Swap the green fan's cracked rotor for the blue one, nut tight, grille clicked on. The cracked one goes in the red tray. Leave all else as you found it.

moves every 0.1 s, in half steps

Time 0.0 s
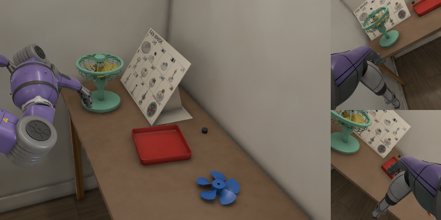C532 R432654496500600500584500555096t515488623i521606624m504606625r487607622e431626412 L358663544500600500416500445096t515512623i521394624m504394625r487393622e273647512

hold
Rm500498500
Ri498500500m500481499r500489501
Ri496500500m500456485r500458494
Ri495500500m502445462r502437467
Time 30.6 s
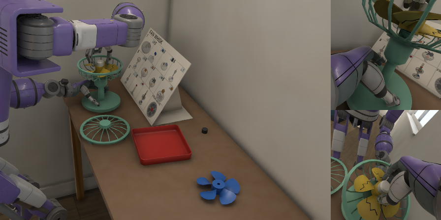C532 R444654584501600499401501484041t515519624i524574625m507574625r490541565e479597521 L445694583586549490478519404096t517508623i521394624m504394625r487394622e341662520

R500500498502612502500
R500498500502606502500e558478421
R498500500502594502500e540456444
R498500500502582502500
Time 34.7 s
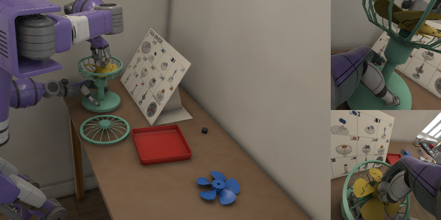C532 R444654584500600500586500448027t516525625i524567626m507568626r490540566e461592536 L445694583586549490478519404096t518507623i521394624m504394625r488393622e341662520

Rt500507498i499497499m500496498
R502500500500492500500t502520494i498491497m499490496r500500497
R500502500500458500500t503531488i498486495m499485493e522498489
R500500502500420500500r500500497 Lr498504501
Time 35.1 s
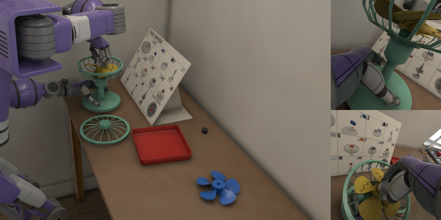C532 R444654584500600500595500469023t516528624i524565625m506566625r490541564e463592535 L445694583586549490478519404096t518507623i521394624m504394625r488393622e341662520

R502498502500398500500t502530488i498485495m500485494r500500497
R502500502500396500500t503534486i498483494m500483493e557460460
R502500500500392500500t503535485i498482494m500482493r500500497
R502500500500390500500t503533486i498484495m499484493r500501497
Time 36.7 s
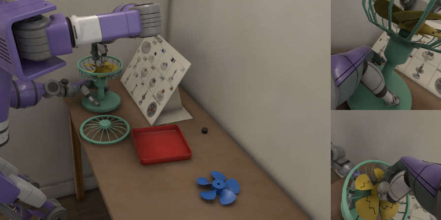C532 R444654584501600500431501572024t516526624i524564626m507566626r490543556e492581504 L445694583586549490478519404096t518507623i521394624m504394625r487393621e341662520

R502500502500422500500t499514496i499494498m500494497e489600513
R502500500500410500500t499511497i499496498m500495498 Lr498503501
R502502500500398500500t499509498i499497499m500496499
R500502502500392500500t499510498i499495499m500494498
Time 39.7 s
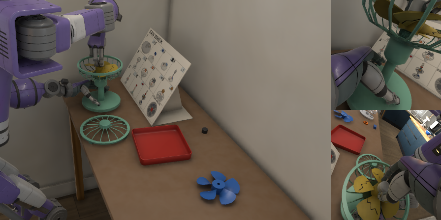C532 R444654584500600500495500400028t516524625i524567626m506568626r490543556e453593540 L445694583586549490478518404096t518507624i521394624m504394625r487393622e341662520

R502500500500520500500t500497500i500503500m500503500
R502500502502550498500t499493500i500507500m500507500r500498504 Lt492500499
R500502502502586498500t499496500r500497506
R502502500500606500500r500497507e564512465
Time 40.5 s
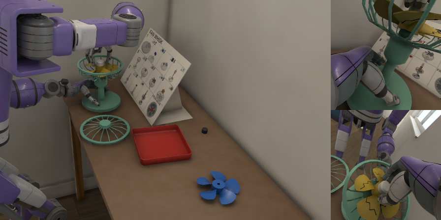C532 R444654584501600500402501480041t515519625i524574626m506575626r490540565e476597524 L445694583586549490478519404096t518507623i521394624m504394625r488393622e341662520

R500500500500616502500
R500500500500610502500
R500500500502604502500e553472428 Lt493500500
R498500500502592502500e537448448
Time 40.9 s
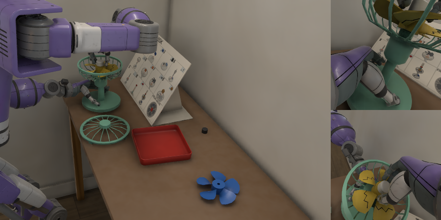C532 R445654584501600499417501556041t515519625i524574626m506575626r490540566e490595507 L445694583586549490478519404096t518507623i521394624m504394625r488393622e341662520

R498500500502580502500
R500500500502566500500
R500500500500564500500e502448498
R500500500498566502500
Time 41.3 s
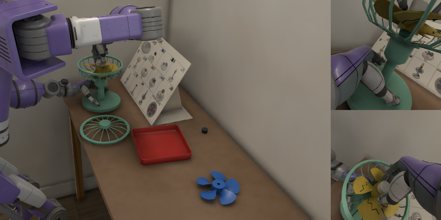C532 R444654584501600500455501589041t515519625i524574626m506575626r490540566e493583503 L445694583586549490478519404096t518507623i521394624m504394625r488393622e341662520

R498500500500566502500
R500500500500570500500
R500500502500578500500
R501500504500594500500e478526538
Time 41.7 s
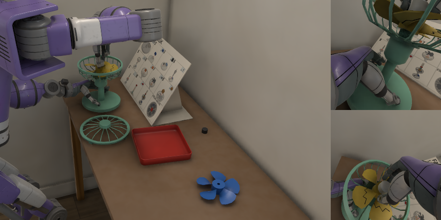C532 R444654584500600499508501600041t515519625i524574626m506575626r490540566e492585504 L445694583586549490478519404096t518507623i521394624m504394625r488393622e341662520

R501500504502610500500
R501500504502616500500e449522573
R500502502500618500500
R502500502498618498500e430528578
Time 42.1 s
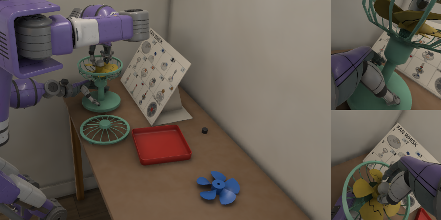C532 R445653584499600501580500560041t515519625i524574626m506575626r490540566e483590518 L445694583586549490478519404096t518507623i521394624m504394625r488393622e341662520

R500502500498616498500e426514572
R500502500498614498500e425498567
R500500500498616498500 Lr498502501
R500500500498616500500e434512544
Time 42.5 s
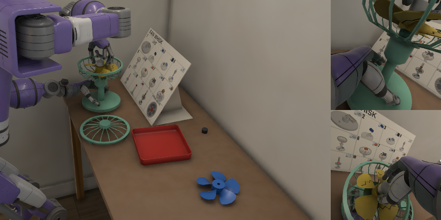C532 R445654584500600500598500479041t515519625i524574626m506575626r490540566e468593531 L445694583586549490478519404096t518507623i521394624m504394625r488393622e341662520

R500502498498596500500e448494534
R500500500500554498500
hold
R500500500500502500500
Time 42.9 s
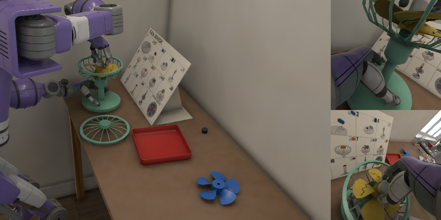C532 R445653584500600500585500447041t515519625i524574626m506575626r490540566e461593536 L445694583586549490478519404096t518507623i521394624m504394625r488393622e341662520

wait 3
Lr497502500
hold
R500502500
hold
hold
R500500500
Lr497502501
hold
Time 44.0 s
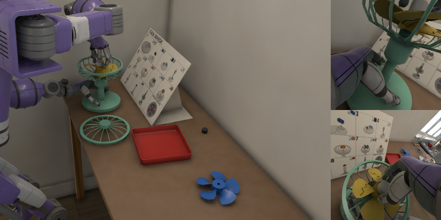C532 R444654584500600500585500447041t515519625i524574626m506575626r490540566e461593536 L445694583586549490478519404096t518507623i521394624m504394625r487393622e341662520

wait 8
R502500500500498500500t500504500i500497500m500497500
Rt500506500i500494500m500494500 Lr498502501
Rt500506500
R500500502500498502500t500506500i500494500m500494500
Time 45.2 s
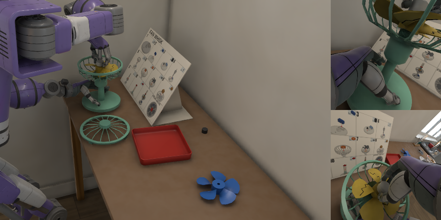C532 R445654584500600500585500448031t515523625i524569626m506570626r490540566e461593536 L445694583586549490478519404096t518507623i521394624m504394625r487393622e341662520

Rt500505499i500498499m500498499
R500500502500498500500t502520494i499491497m500492496r500500498
Rt504533487i498485495m500486494r500500497
R502500500500492500500t505539482i497481494m499482492
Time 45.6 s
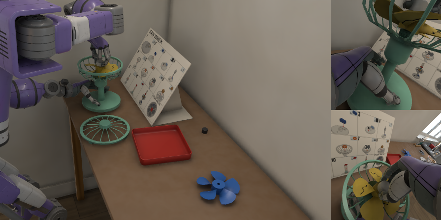C532 R444654584500600500586500449024t515528624i524566625m506567624r490541564e461593536 L445694583586549490478519404096t518507623i521394624m504394625r488393622e341662520

R502500500500456500500t505540480i497479493m499481492r500500497
R502500500500420500500t504541480i497478492m499480491r500500497e540488476
R502498500500400500500t503538483i497479493m500482493e552470468
R502500502500394500500t502533486i497483494m500484493r500500497
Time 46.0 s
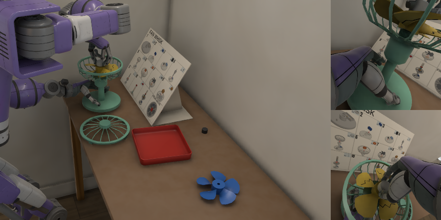C532 R444654584500600500600500495022t515529624i524566625m505566624r490541561e468589531 L445694583586549490478519404096t518507623i521394624m504394625r488393622e341662520

R502500502500390500500t502527490i498486496m501488496
R502500500500392500500t501520493i499490497m501491497r500501497
R500500500500390500500t501515495i499493498m501494498r500501497 Lt492501499r497503500
R500500502500392500500t500512497i499494499m501495499e562476428
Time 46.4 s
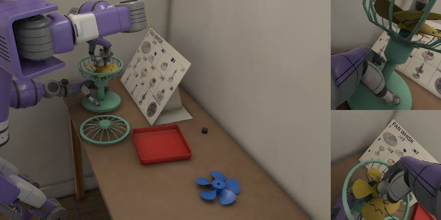C532 R444654584500600500572500569024t515528624i524566625m506566625r490541557e482584520 L445694583586549490478519404096t518507623i521394624m504394625r488393622e341662520

R500500500500392502500t500512497r500501499
R500500500498392502500t501518495i499492498m500493497r500502499e542476435
R500500500498400502500t502521494i499490497m500491496 Lr498503501
R498502498500410502500e514466470
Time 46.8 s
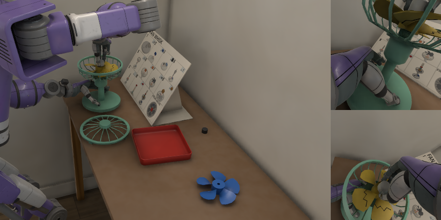C532 R444653584500600499511501599024t515527624i524566625m506566625r490543556e491578507 L445694583586549490478519404096t518507623i521394624m504394625r487393621e341662520

R498502498500422502500t502523492i498489496m500489496
R500500500500434502500t502524492i498488496 Lr498503502
R500500502500442500500t503524492e500500500
R498500502500446500500t504527490i498487496m499487495e511548493
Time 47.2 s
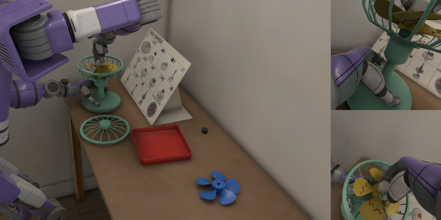C532 R444653584500600500453501588023t514528624i524566625m506566625r490544556e491573505 L445694583586549490479519404096t518507623i521394624m504394625r487393622e341662520

R498500502500438500500e514588489
R500500500500428500500t503526491m500488496e504606499
R500500500500420500500t503525491m500489496e487596515
R500500500500408500500t502524492i498489497m500490496
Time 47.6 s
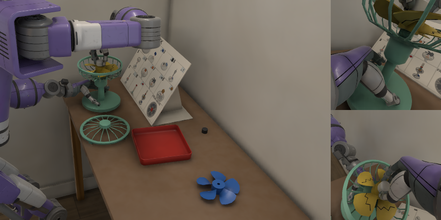C532 R444653584501600500416501555023t515527624i524566625m506566625r490544556e491592505 L445694583586549490478519404096t518507623i521394624m504394625r487393622e341662520

R500500500500398500500t502522493m500491497 Lr498503500
R500500500498392500500t502521493i499490497
R500500500498390498500t501520494m501492497e424500589
R500500498500392498500t501519494i499490497
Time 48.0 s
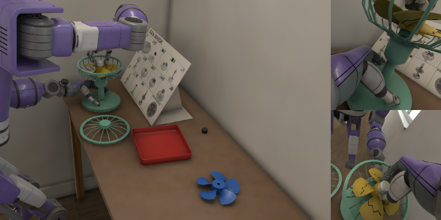C532 R445653584500600500402500479023t515528624i524566625m506566625r490544556e479597521 L445694583586549490478519404096t518507623i521394624m504394625r487393621e341662520

R500500498500392498500t501518495i498491498
R500500498500392498500e407482571
R500500498499390496500
R502500500499390496500
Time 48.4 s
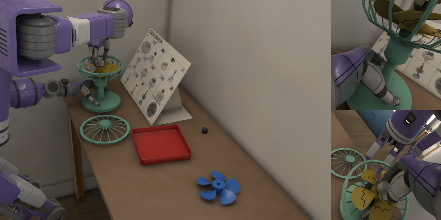C532 R444653584499600501446500416024t515526624i524565625m506566625r490544556e460594536 L445694583586549490478519404096t518508623i521394624m504394625r488393621e341661520

R502500500499394496500t502518495i499493498m500494498
R502500500499426496500t501518495
R502500500499466496500
Lr498503502
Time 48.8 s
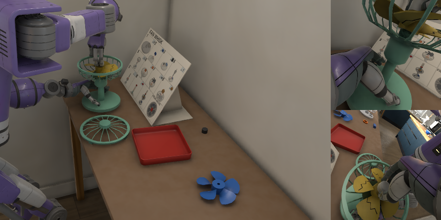C532 R444653584499600500496500400024t516526624i524565625m506566625r490544556e454593539 L445694583586549490478519404096t518507623i521394624m504394625r488393621e341661520

hold
hold
Lr498502501
hold
hold
Lr498502500
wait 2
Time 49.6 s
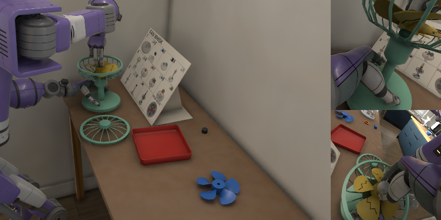C532 R444653584499600500497500400024t516526624i524565625m506566625r490544556e453593539 L445694583586549490479519404096t518507623i521394624m504394625r488393622e341661520

hold
hold
R502500500500502498500t500513497i499495499m500496499 Lr497502500
Rt500504500i500498500m500499500
R502500500500502498500t500499500i500501500m500501500
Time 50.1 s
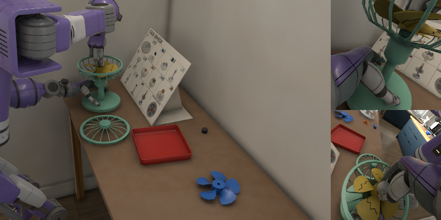C532 R444653584499600500496500400026t516525625i524566626m506566625r490544556e453593539 L445694583586549490478519404096t518507623i521394624m504394625r487393621e341661520

R502502500500504498500t500499500i500501500m500501500
R502502500500514498500t500499500i500502500m500502500 Lr498502501
R502500500500528498500t500498500i500503500m500503500e508498498
R502500502500562500500t500495500i500506500m500506500r500499502
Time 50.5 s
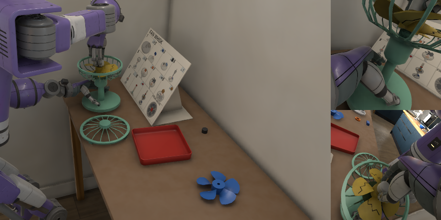C532 R444653584500600500479500402031t515523625i524569626m506569625r490544556e454593539 L445694583586549490478519404096t518507623i521394624m504394625r487393621e341662520

R502500502502594500500t500494499i500506500m500506500r500498506
R502502500500608500500t500497499r500497506e573510459
R502502500500614500500r500498507 Lr498503501
R502500500500614502500r500499505
